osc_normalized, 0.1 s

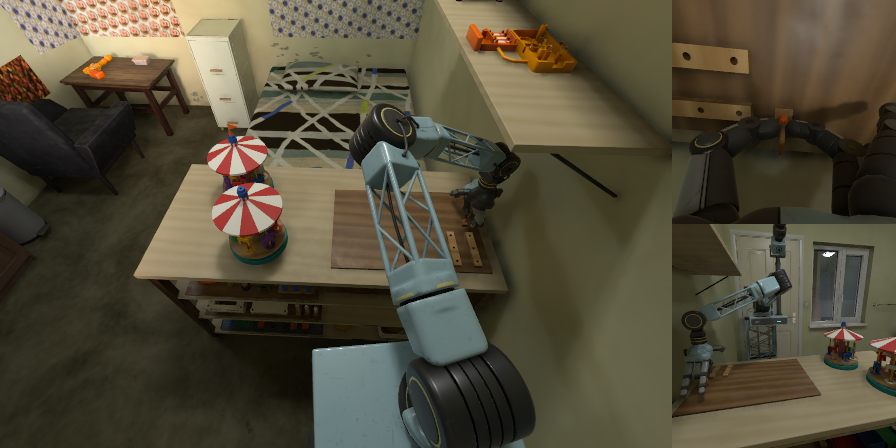R 661 -355 45, -1 0 -100, 100 -8 -1, 5, tips 0 -17 158, 30 122 160, 0 12 161, -30 123 159. Camera 15 197 898, 61 -5 -79, -8 -100 0

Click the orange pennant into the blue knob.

[-0.001, 0.059, 0.056, 0.000, 0.000, 0.000, 1.00, 0.000, 0.012, -0.010, 0.000, -0.016, 0.011, 0.000, -0.013, -0.014, 0.000, -0.018, 0.014]
